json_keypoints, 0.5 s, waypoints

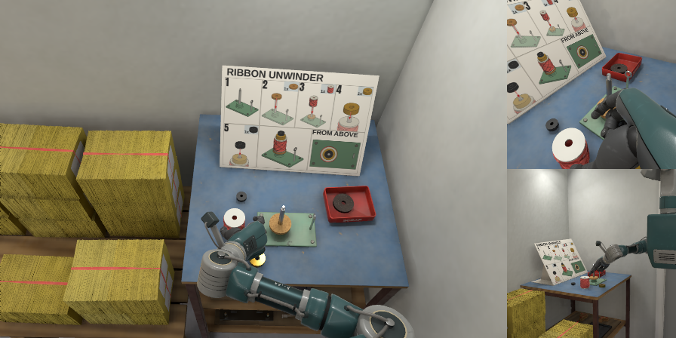R 527 -189 920, 62 25 -74, 38 -92 1, 46, tips 16 5 125, 15 88 125, 6 44 75, -9 40 66, -21 39 59. Base. Camera 87 -192 1821, 56 -2 -83, 1 -100 4
{"arm": {"points": [452.4, -219.6, 1009.3, 514.3, -158.7, 920.0, 539.7, -219.8, 920.5], "thumb": [15.5, 4.8, 124.7], "index": [14.9, 88.3, 125.3], "middle": [6.1, 43.6, 74.5], "ring": [-9.5, 40.0, 65.6], "little": [-21.5, 39.2, 59.5]}, "base": [0.0, 0.0, 0.000]}

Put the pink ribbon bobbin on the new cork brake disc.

{"arm": {"points": [485.9, -206.0, 972.0, 547.9, -145.9, 882.8, 572.7, -205.4, 883.2], "thumb": [14.5, 5.4, 124.7], "index": [15.0, 86.8, 125.3], "middle": [6.1, 43.6, 74.7], "ring": [-10.5, 40.0, 65.6], "little": [-21.4, 38.6, 59.4]}, "base": [-0.1, -0.1, 0.000]}
